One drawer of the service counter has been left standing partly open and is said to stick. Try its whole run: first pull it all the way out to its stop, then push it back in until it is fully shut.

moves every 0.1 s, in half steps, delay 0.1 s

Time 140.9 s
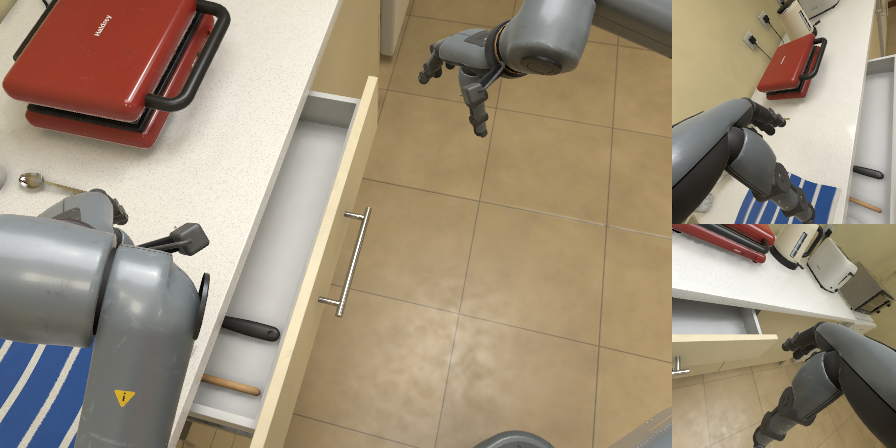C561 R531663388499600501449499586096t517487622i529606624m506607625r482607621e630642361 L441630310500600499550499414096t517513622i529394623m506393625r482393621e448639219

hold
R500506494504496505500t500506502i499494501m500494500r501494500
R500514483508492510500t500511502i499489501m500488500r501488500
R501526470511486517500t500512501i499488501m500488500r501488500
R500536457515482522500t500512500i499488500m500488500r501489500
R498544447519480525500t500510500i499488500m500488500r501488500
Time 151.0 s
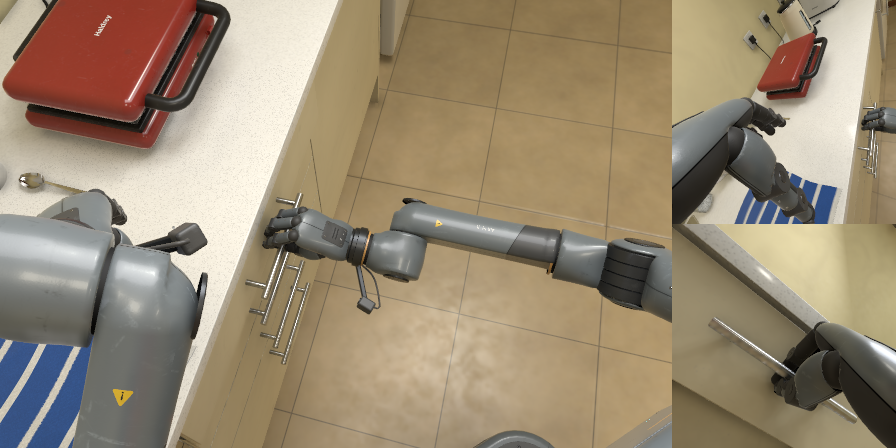C561 R457721365416549522452413513000t516541622i524548624m506547623r488544619e594700337 L441630310500600499550499414096t517513622i529394623m506393625r482393621e448639219

R473492509e468478507
R481492506e476480505
R486492503e481484506
R484492504
R485492506i499484492
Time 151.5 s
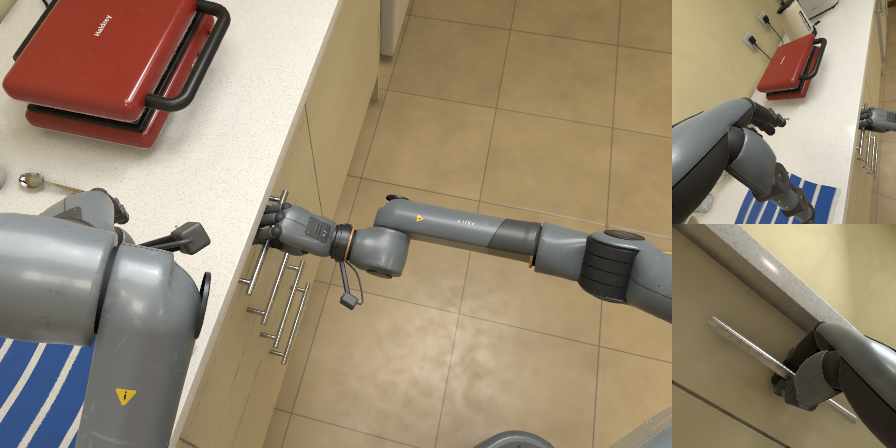C561 R452721366416549522453413513000t515540622i523546623m506546623r488544619e587696338 L441630310500600499550499413096t517513622i529394623m506393625r482393621e448639219

R487494505501500497500 L497502499
R487494505 L496502502
hold
L496502500
hold
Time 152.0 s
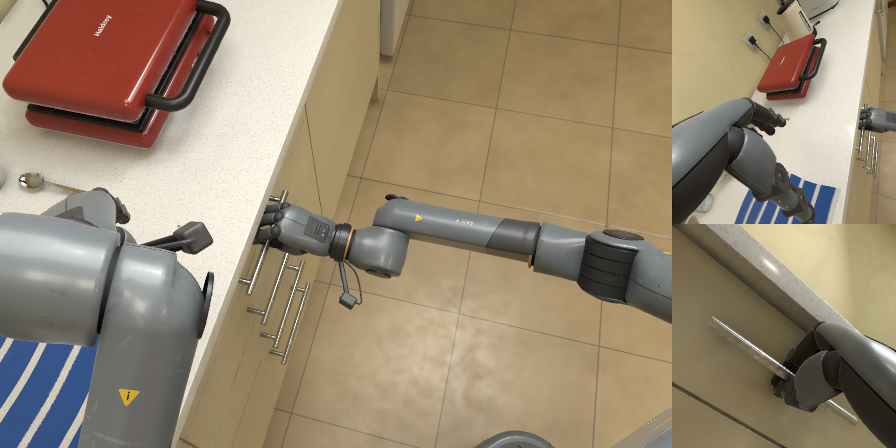C561 R452721366416549523453413513000t515539622i523545623m506545622r488544619e587696338 L442630310500600499550499414096t517513622i529394623m506393625r482393621e448639219

hold
R494496502t506529487i499489494m500498498r500502500
R502496499t503510496i501506501m500512502r499515503
R506494500t502483502i503529504m500530504r497533504
R506494500t501469502i504539502m500540504r497534502
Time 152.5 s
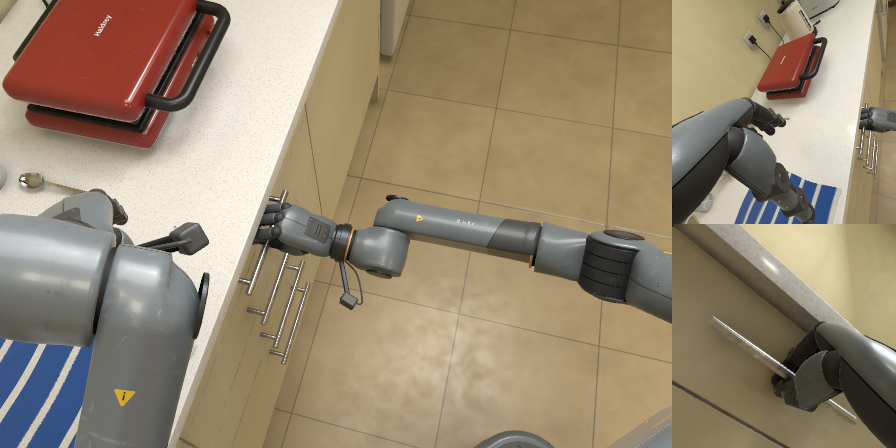C561 R453721366416549523452413513000t516538622i524551623m506551622r487557621e588697338 L441630310500600499550499414096t517513622i529394623m506393625r482393621e448639219

R504496498t501464501i503537501m500537502r498526500
R497498499t500480499i503531499m500530500r498519499
R491500499t500493499i503528498m500525499r499514499
R491500499i503527498m500523500r499516498
R493496499t500501500i503527498m500522500r499515499
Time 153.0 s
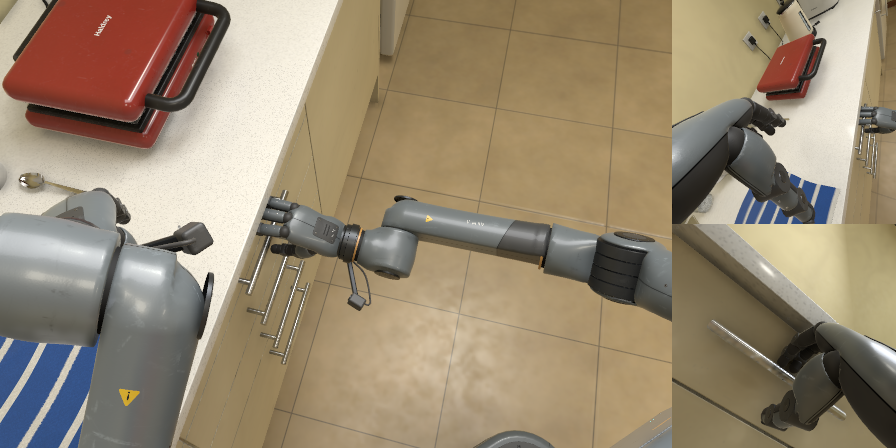C561 R456721366416549523452413513057t517506623i526579623m506582622r484584620e592698338 L442630310500600499550499414096t517513622i529394623m506393625r482393621e448639219

R495494498i502525498r499512499
R502490495i502523498m500515501r499508500
R516480491i502520499m500513502r500505500
R538466487r500500501
R559452480i501511499m500508500r501493501
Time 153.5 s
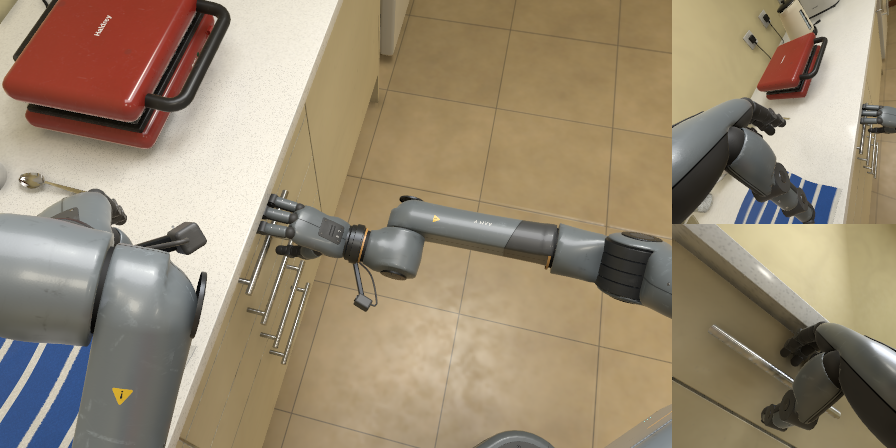C561 R460719364417551522450414514072t517507623i529602622m506590626r483596620e598700338 L440631310500600499551499414096t517513622i529394623m506393625r482393621e448639218

R576438476i499492502m500509499r501491501
R580446479i499485502
R563468485i499487501m500498499
R543488489m500490500
R521498494m500489500
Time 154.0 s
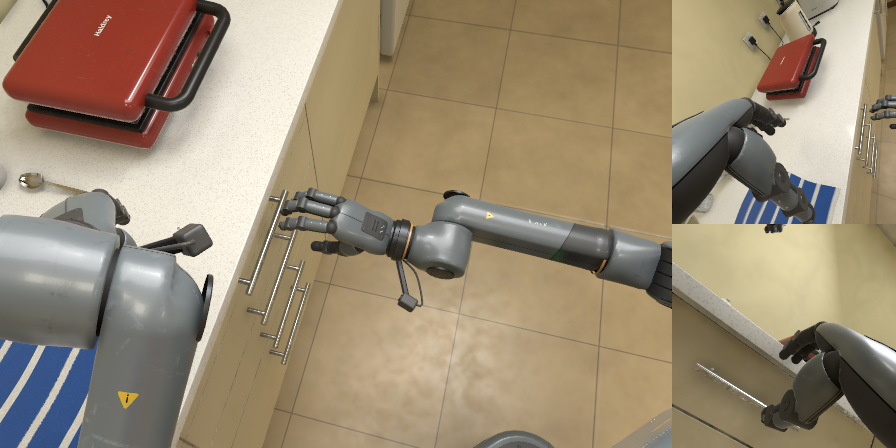C561 R477706359416550523452413513066t517507623i527587624m506593624r484587621e616704336 L441630310500600499550499413096t517513622i529394623m506393625r482393621e448639219

hold
hold
hold
hold
hold
